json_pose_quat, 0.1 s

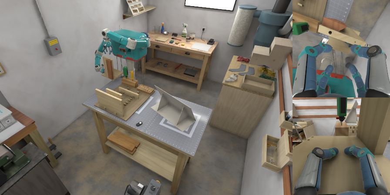R 337 -81 1028, 3 100 -5, 69 -5 -72, 22, tips 0 -17 123, 18 0 123, 0 18 122, -18 0 123. L 387 -5 1350, -2 -5 -100, 91 -42 0, 56, tips 0 35 122, 34 0 123, 0 -35 123, -34 0 123. Base. Camera 1670 1226 2123, -67 -39 -63, -50 86 0
{"right": {"position": [0.337, -0.081, 1.028], "rotation": [0.636, -0.675, -0.263, -0.267], "gripper": 0.022, "thumb": [0.000, -0.017, 0.123], "index": [0.018, 0.000, 0.123], "middle": [0.000, 0.018, 0.122], "ring": [-0.018, 0.000, 0.123]}, "left": {"position": [0.387, -0.005, 1.350], "rotation": [0.016, 0.841, 0.540, -0.020], "gripper": 0.056, "thumb": [0.000, 0.035, 0.122], "index": [0.034, 0.000, 0.123], "middle": [0.000, -0.035, 0.123], "ring": [-0.034, 0.000, 0.123]}, "base": [0.000, 0.000, 0.000]}

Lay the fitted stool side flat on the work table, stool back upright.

{"right": {"position": [0.336, -0.081, 1.030], "rotation": [0.639, -0.669, -0.265, -0.272], "gripper": 0.007, "thumb": [0.001, 0.014, 0.099], "index": [-0.024, -0.004, 0.078], "middle": [0.002, -0.019, 0.092], "ring": [0.022, -0.005, 0.085]}, "left": {"position": [0.407, -0.028, 1.356], "rotation": [0.021, 0.906, 0.422, -0.019], "middle": [0.000, -0.034, 0.123]}}
